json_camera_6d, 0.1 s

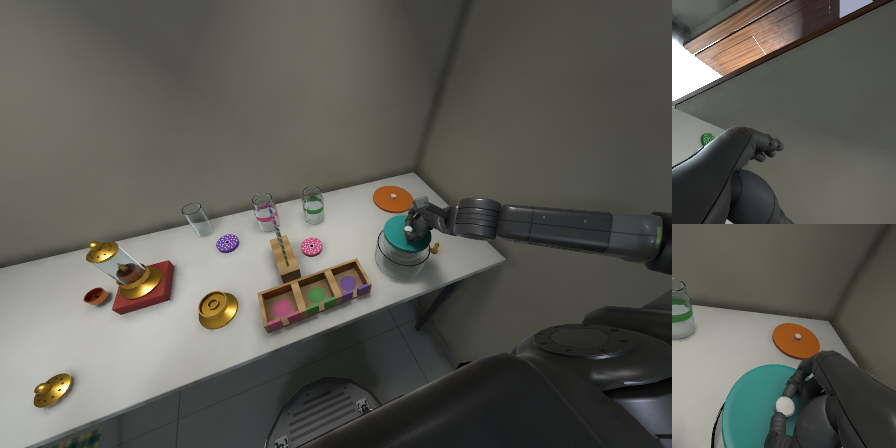R 199 22 630, -34 58 74, 14 -75 65, 8, tips 20 30 108, 18 62 109, 6 45 62, -10 44 56, -22 42 51. L -585 152 80, -10 -84 54, 97 -20 -13, 96, tips 15 12 123, 21 -106 124, 4 -106 125, -13 -107 122, -28 -104 102. Base. Head -20 46. Camera 613, 1 -68 -73
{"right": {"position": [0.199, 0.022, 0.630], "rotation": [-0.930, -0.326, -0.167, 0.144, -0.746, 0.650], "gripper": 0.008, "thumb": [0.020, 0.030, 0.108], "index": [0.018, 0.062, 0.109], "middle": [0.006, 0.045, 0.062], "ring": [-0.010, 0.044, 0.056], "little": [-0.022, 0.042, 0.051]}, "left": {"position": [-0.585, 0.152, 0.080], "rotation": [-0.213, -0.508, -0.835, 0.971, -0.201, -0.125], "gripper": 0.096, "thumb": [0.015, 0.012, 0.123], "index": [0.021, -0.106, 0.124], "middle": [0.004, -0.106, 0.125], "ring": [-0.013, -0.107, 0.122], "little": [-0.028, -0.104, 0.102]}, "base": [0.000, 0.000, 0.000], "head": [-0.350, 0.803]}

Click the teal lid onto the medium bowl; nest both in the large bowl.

{"right": {"position": [0.200, 0.042, 0.651], "rotation": [-0.931, -0.326, -0.167, 0.145, -0.747, 0.649], "gripper": 0.000, "thumb": [0.021, 0.053, 0.093], "index": [0.023, 0.040, 0.093], "middle": [0.006, 0.045, 0.063], "ring": [-0.010, 0.044, 0.056], "little": [-0.022, 0.042, 0.051]}, "left": {"position": [-0.585, 0.152, 0.080], "rotation": [-0.211, -0.508, -0.835, 0.972, -0.201, -0.124], "gripper": 0.096, "thumb": [0.015, 0.012, 0.123], "index": [0.021, -0.106, 0.124], "middle": [0.004, -0.106, 0.125], "ring": [-0.013, -0.107, 0.122], "little": [-0.028, -0.104, 0.102]}, "base": [0.000, 0.000, 0.000], "head": [-0.349, 0.803]}
